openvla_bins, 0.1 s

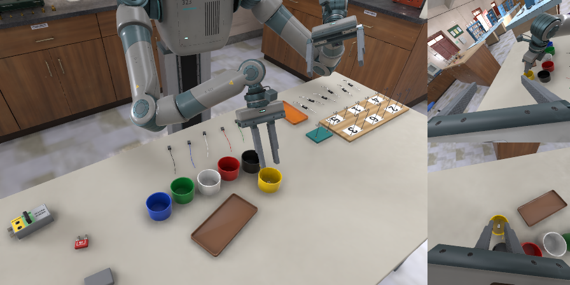R 162 54 874, 22 95 21, -96 25 -12, 31. L 350 -221 870, -19 87 -45, -84 10 53, 128. Camera 699, 0 -76 -65

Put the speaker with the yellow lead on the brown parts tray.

129 132 129 137 122 132 44 128 128 128 128 128 128 255
